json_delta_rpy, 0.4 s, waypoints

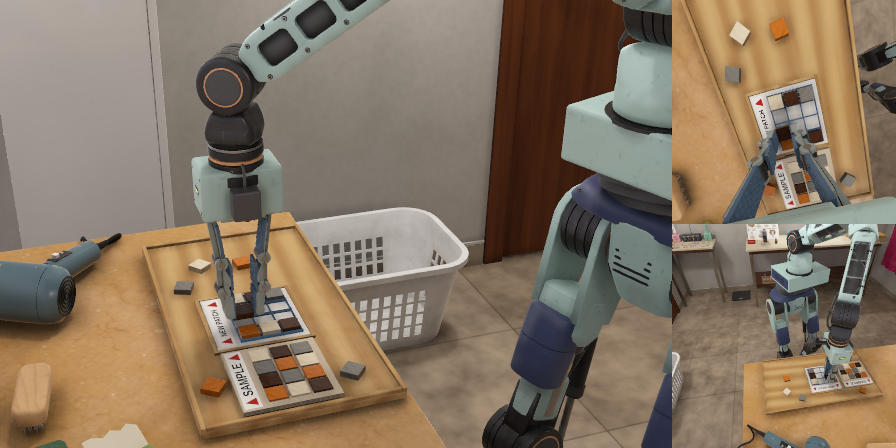R 568 -199 55, 0 0 -100, -94 34 0, 23. Base. Camera 1099 660 653, -55 -70 -44, -79 62 0

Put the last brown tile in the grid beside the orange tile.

{"arm": {"position": {"x": -1.1, "y": 0.2, "z": -6.8}, "rotation": {"roll": -0.1, "pitch": 0.0, "yaw": 0.0}, "grip": 0.14}, "base": {"forward": 0.0, "left": 0.1, "turn_left": 0.0}}
